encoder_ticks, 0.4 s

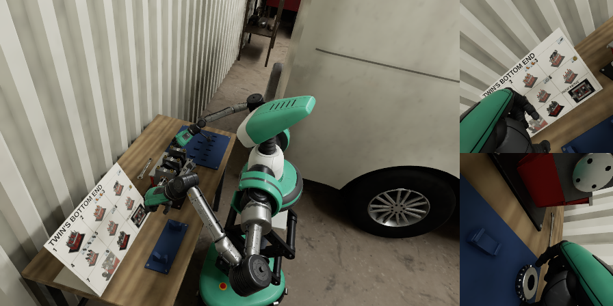R joints 104 73 -120 101 111 -20 -78, 556 -301 24, 53 -14 -84, 25 97 -1, 41, tips 15 9 124, 15 85 126, 6 44 75, -10 40 66, -21 39 59. L joints 106 101 -67 134 90 -82 33, 381 340 282, 0 1 -100, -100 1 0, 22, tips 15 -21 124, 15 -72 125, 6 -43 74, -10 -40 66, -21 -39 60. Torso joints 229. Base. Camera 96 935 1112, 9 -77 -63, -96 -23 14
3233,2876,681,3196,3316,1818,1157,41,15,9,124,15,85,126,6,44,75,-10,40,66,-21,39,59,3253,3196,1281,3573,3068,1115,2429,22,15,-21,124,15,-72,125,6,-43,74,-10,-40,66,-21,-39,60,229,0,0,2048

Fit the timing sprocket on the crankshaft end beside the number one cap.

3213,2869,686,3185,3329,1831,1141,37,15,13,124,15,82,126,7,44,74,-10,40,67,-21,39,59,3253,3195,1281,3573,3068,1115,2429,22,15,-21,124,15,-73,125,6,-44,73,-10,-40,66,-21,-39,60,229,0,0,2048
